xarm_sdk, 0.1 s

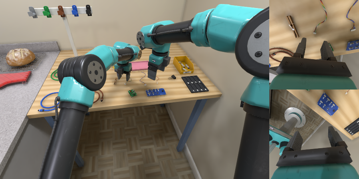R 609 -129 219, 3 3 -100, 79 -61 0, 79. L 774 39 68, 3 -1 -100, -37 -93 0, 46. Camera 53 -3 608, 74 -3 -67, -4 -100 0
right.set_servo_cartesian([609.1, -129.0, 218.9, 180.0, -2.4, 52.1])
right.set_gripper_position(714)
left.set_servo_cartesian([774.4, 38.8, 68.3, 180.0, -1.7, -21.8])
left.set_gripper_position(416)

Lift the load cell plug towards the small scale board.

right.set_servo_cartesian([609.3, -129.0, 218.7, 180.0, -2.4, 52.1])
left.set_servo_cartesian([794.0, 30.5, 48.2, 179.8, -7.1, -21.3])
left.set_gripper_position(184)
